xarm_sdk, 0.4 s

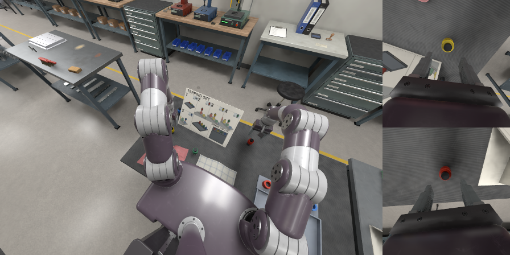R 561 -115 122, 0 0 -100, -14 99 0, 64. L 361 411 121, -1 0 -100, -20 98 0, 64. Base. Camera 2 37 848, 46 27 -85, 51 -86 0
right.set_servo_cartesian([560.9, -115.1, 122.1, 179.9, 0.1, -171.8])
right.set_gripper_position(582)
left.set_servo_cartesian([361.2, 411.4, 121.3, -179.9, -0.4, -168.2])
left.set_gripper_position(578)
base.move(0.0, 0.0, 0.0)

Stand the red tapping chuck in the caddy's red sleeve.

right.set_servo_cartesian([550.4, -117.8, 73.1, 179.9, 0.1, -171.8])
left.set_servo_cartesian([348.6, 408.6, 73.0, -179.9, -0.4, -168.2])
base.move(-0.2, -0.1, 0.0)
